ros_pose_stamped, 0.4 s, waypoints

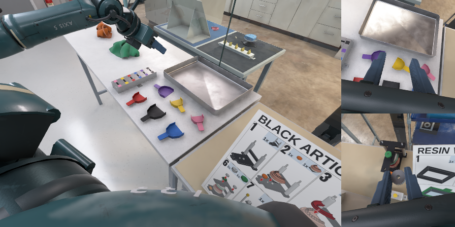R 425 -441 1188, 70 6 -71, 8 -100 -1, 23. L 542 388 1139, 68 -19 -71, -26 -97 0, 43. Base. Head 33 47. Camera 96 43 1409, 57 37 -74, 55 -84 0
right_pose: {position: {x: 0.4255, y: -0.4412, z: 1.1881}, orientation: {x: -0.923, y: -0.034, z: -0.382, w: 0.018}}
right_gripper: {position: 0.0233}
left_pose: {position: {x: 0.5415, y: 0.3882, z: 1.1393}, orientation: {x: 0.917, y: -0.120, z: 0.377, w: 0.052}}
left_gripper: {position: 0.0432}
base: {forward: 0.0000, left: 0.0000, turn_left: 0.000}
head: {pan: 0.578, tilt: 0.828}

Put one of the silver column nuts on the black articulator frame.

right_pose: {position: {x: 0.4249, y: -0.4413, z: 1.1885}, orientation: {x: -0.923, y: -0.034, z: -0.383, w: 0.018}}
right_gripper: {position: 0.0001}
left_pose: {position: {x: 0.5412, y: 0.3882, z: 1.1393}, orientation: {x: 0.917, y: -0.120, z: 0.376, w: 0.052}}
base: {forward: 0.0145, left: 0.0019, turn_left: 0.159}
head: {pan: 0.576, tilt: 0.827}
